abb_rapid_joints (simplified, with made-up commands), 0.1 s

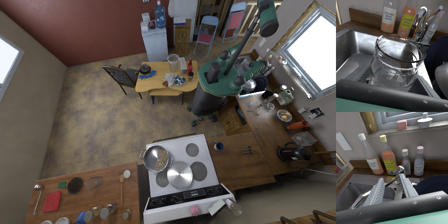R joints -17 76 32 75 -150 41 130, 682 192 212, 82 29 -49, 33 -94 0, 40. L joints 26 91 -4 101 -27 -77 -2, 543 337 43, 90 -2 -43, -2 -100 0, 91. Torso joints 926. Base. Camera -770 -820 1528, 2 40 -92, 98 -19 -7
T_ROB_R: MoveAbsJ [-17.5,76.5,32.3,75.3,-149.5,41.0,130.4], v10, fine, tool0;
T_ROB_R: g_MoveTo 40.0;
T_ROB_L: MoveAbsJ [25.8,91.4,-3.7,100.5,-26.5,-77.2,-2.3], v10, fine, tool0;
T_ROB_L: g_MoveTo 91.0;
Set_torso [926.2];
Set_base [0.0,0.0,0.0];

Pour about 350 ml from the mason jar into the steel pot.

T_ROB_R: MoveAbsJ [-12.7,65.7,33.5,89.5,-144.1,40.9,129.3], v600, fine, tool0;
T_ROB_L: MoveAbsJ [26.6,86.4,-5.1,108.3,-27.9,-80.3,-2.7], v400, fine, tool0;
T_ROB_L: g_MoveTo 80.9;
Set_base [-0.1,0.0,0.0];
